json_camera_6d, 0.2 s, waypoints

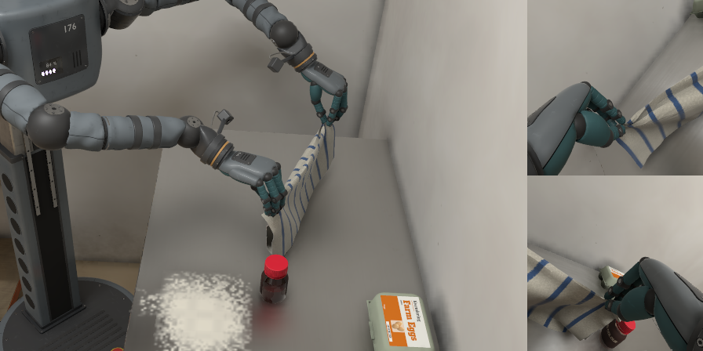R 27 56 1337, 39 83 40, 83 -14 -54, 0, tips 15 37 125, 23 48 125, 4 47 126, -12 47 121, -27 49 109. L 152 -130 1584, 9 82 56, -91 -16 38, 0, tips 15 -36 125, 22 -49 125, 4 -49 125, -12 -47 122, -28 -49 109. Camera 1010, 8 -78 -61
{"right": {"position": [0.027, 0.056, 1.337], "rotation": [0.395, -0.542, 0.742, 0.830, -0.135, -0.541], "gripper": 0.000, "thumb": [0.015, 0.037, 0.125], "index": [0.023, 0.048, 0.125], "middle": [0.004, 0.047, 0.126], "ring": [-0.012, 0.047, 0.121], "little": [-0.027, 0.049, 0.109]}, "left": {"position": [0.152, -0.130, 1.584], "rotation": [-0.399, 0.543, -0.739, -0.913, -0.158, 0.377], "gripper": 0.000, "thumb": [0.015, -0.036, 0.125], "index": [0.022, -0.049, 0.125], "middle": [0.004, -0.049, 0.125], "ring": [-0.012, -0.047, 0.122], "little": [-0.028, -0.049, 0.109]}}

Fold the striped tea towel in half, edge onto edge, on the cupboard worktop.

{"right": {"position": [0.026, 0.063, 1.342], "rotation": [0.395, -0.542, 0.741, 0.830, -0.134, -0.541], "gripper": 0.000, "thumb": [0.016, 0.056, 0.119], "index": [0.020, 0.039, 0.121], "middle": [0.005, 0.042, 0.123], "ring": [-0.012, 0.047, 0.121], "little": [-0.027, 0.050, 0.109]}, "left": {"position": [0.149, -0.126, 1.589], "rotation": [-0.399, 0.543, -0.739, -0.913, -0.158, 0.377], "gripper": 0.000, "thumb": [0.016, -0.053, 0.119], "index": [0.020, -0.039, 0.122], "middle": [0.005, -0.046, 0.124], "ring": [-0.012, -0.046, 0.122], "little": [-0.027, -0.049, 0.109]}}
